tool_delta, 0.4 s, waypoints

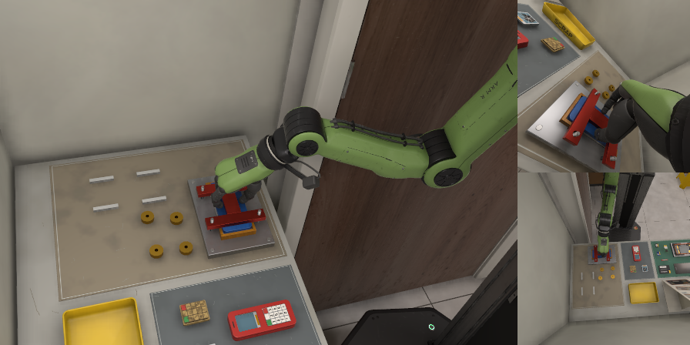R 38 837 665, -8 98 17, -96 -3 -29, 20, tips 13 22 124, 16 70 125, 6 45 63, -10 43 55. Base. Camera 1706, 8 74 66, 99 -11 0

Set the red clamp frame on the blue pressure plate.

R498501491500500500503t501496501i500500500m500500502r500499502 B500500500
